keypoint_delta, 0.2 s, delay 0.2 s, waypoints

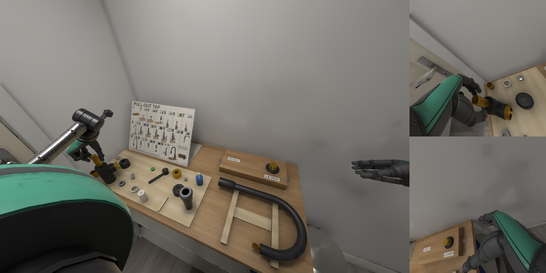R 483 369 292, -77 50 40, 61 40 69, 96, tips 15 -12 123, 21 106 124, 4 106 125, -13 107 122, -28 104 102. L -489 394 417, 0 100 0, 99 0 -10, 42, tips 15 -18 124, 23 -75 126, 6 -76 125, -10 -40 66, -21 -39 60. Base. Head 32 31. Camera 1340, -3 59 81, 100 5 0

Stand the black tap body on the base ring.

R499500500t500500500 L500508499504500500495500502t500500500i500500500m500500500r500500500l501500499 B500500500
